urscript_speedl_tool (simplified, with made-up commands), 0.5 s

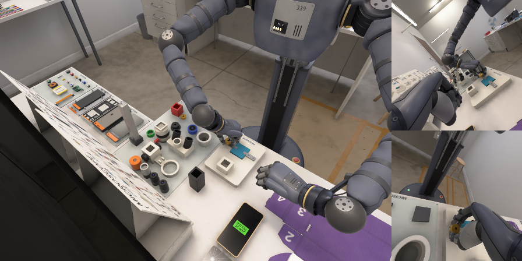R 89 714 565, 0 100 0, 93 0 36, 16, tips 16 29 124, 24 60 125, 6 61 125, -10 40 60, -21 40 54. L 169 607 337, -33 87 38, 57 50 -65, 0, tips 21 -44 80, 18 -47 124, 6 -44 74, -10 -40 66, -22 -39 60. Base. Camera 754, -4 75 66, 100 5 0

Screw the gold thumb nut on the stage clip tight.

right: speedl(in_tool([0.000, 0.000, 0.001, 0.00, 0.00, 0.63]), a=5)
right: rq_move(251)
right: set_thumb([0.000, 0.008, -0.004])
right: set_index([-0.002, -0.003, -0.001])
right: set_middle([-0.001, -0.003, -0.001])
right: set_ring([-0.002, 0.003, -0.004])
right: set_little([-0.001, 0.003, -0.007])
left: speedl(in_tool([0.000, 0.000, 0.000, 0.00, 0.00, 0.00]), a=5)
left: rq_move(255)
left: set_thumb([0.000, 0.000, 0.000])
left: set_index([0.000, 0.000, 0.000])
left: set_middle([0.000, 0.000, 0.000])
left: set_ring([0.000, 0.000, 0.000])
left: set_little([0.000, 0.000, 0.000])
set_base([0.000, 0.000, 0.000])
